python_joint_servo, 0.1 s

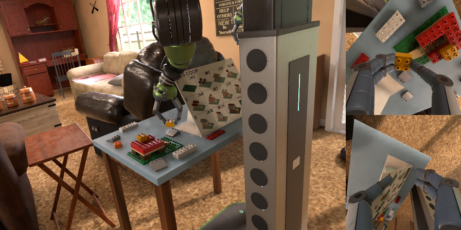R joints 56 -10 131 43 -111 114, 300 -419 342, 0 0 -100, -86 -50 0, 42, tips 0 -30 145, 12 30 146, -12 29 147. L joints -39 -35 110 -40 -74 -85, 232 180 120, -2 -2 -100, 71 70 -3, 25, tips 0 20 144, 12 -22 146, -12 -22 146. Torso joints 796. Base. Camera -513 735 462, 75 -58 -33, -64 -76 -13
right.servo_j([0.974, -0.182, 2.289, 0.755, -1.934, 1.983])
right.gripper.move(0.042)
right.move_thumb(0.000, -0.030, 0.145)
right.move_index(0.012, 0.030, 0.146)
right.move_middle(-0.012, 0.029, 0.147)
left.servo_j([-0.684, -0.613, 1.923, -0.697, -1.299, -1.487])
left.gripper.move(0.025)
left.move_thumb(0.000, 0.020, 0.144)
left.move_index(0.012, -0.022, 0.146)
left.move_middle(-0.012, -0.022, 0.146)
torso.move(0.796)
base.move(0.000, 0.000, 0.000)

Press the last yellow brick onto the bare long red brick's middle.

right.gripper.move(0.043)
right.move_index(0.012, 0.029, 0.147)
left.servo_j([-0.511, -0.620, 1.942, -0.693, -1.326, -1.473])
left.gripper.move(0.010)
left.move_thumb(0.000, -0.009, 0.129)
left.move_index(0.012, 0.005, 0.135)
left.move_middle(-0.012, 0.005, 0.135)
